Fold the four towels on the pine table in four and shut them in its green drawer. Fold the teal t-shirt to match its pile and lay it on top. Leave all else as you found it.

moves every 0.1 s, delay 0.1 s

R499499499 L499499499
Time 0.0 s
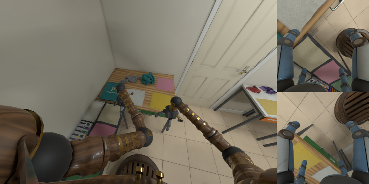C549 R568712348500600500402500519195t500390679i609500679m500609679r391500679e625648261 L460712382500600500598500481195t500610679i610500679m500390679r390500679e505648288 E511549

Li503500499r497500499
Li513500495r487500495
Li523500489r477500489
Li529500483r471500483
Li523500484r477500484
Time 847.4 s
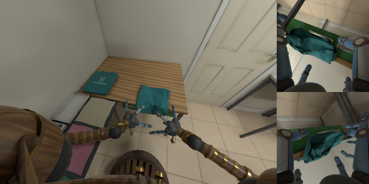C549 R544680333451547574445418516139t500421679i644500660m500580679r354500658e650626210 L499678346553547571452585479139t500580679i646500658m500421679r354500658e361641275 E511549

R500500511 L503501511
R500501514 L504501514
R500501515 L503500516
R500500515 L503500515
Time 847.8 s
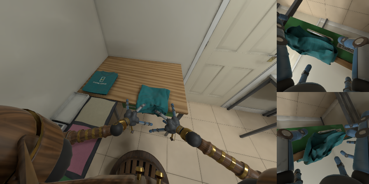C549 R544680339451547573445418516139t500421679i643500660m500580679r354500658e651627216 L501678352552547571452585479139t500580679i646500658m500421679r354500658e363642279 E511549

R500500514 L503500515
R499500514 L503500515
R498499512 L503499513
R498499511 L503499510499500500500
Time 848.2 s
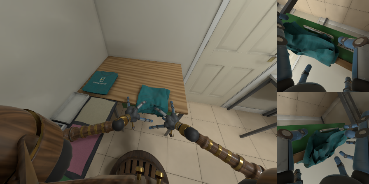C549 R543681345451547573445418516139t500421679i643500660m500580679r354500658e651628223 L502679359553547571452585479139t500580679i646500658m500421679r354500658e365642283 E511549

R497498510 L503499509
R496498510 L503499509
R496498509 L502499509
R496498508 L502499508
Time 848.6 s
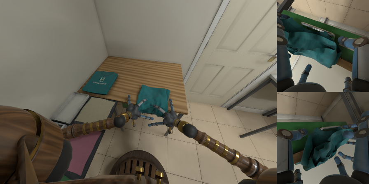C549 R542680350451547573445418516139t500421679i644500660m500580679r354500658e650629228 L504678363553548571452585478139t500580679i646500658m500421679r354500658e366642287 E511549

R497498507 L502498506
R498499505 L502499504
R499499502
hold
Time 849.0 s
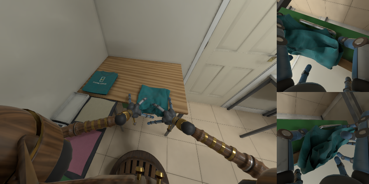C549 R541680353451547573445418516139t500421679i643500660m500580679r354500658e650630230 L505678366553548571452585478139t500580679i646500658m500421679r354500658e368643289 E511549

hold
R500499499t500506500i502500498m500494500 L499499499t500494500m500506500
R501498498t500512500m500489500 L499499498t500488500m500512500
Rt500512500m500488500 L499499498t500488500m500513500
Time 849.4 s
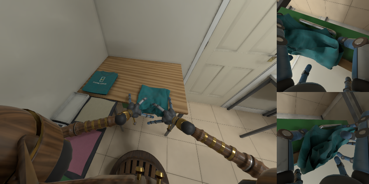C549 R541679353451547574445418516129t500426679i643500660m500575679r354500658e650630230 L505678366553547571452585478129t500574679i646500658m500426679r354500658e367643288 E511549

Rt500511500i503500497m500488500 L498498498t500490500m500512500
R501498499t500511500m500488500 L498498498t500489500m500512500
Rt500511500m500488500 L499499498t500488500m500512500
R501498498t500512500m500488500 L499499497t500488500m500512500
